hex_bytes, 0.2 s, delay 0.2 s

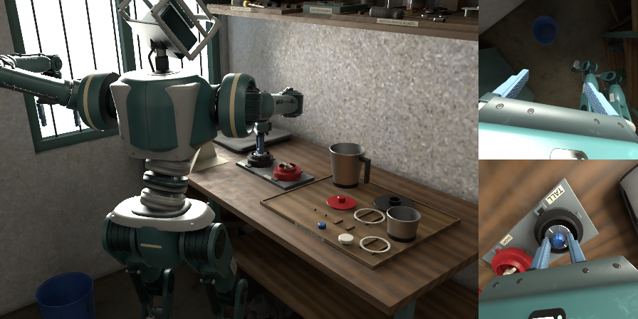R 66 699 1839, 0 100 0, -17 0 98, 33. L -644 494 1608, -1 100 -1, 100 0 -7, 110. Base. Camera 779, -1 38 93, 100 3 0

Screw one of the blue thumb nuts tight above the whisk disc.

8007FA8047ED7FE30EB34800800800800800800000800800800
